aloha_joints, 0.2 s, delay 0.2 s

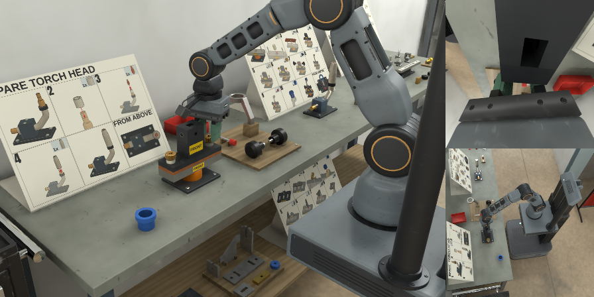R joints -13 25 101 0 54 -95, 509 103 108, 0 0 -100, 95 31 0, 30. Torso joints 482. Base. Camera -273 878 616, 61 -65 -45, -73 -69 1
[-0.227, 0.438, 1.757, -0.004, 0.945, -1.656, 0.32, 0.482, 0.000, 0.000, 0.000]

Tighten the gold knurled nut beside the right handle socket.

[-0.225, 0.438, 1.759, 0.001, 0.942, -2.568, 0.32, 0.482, 0.000, 0.000, 0.000]
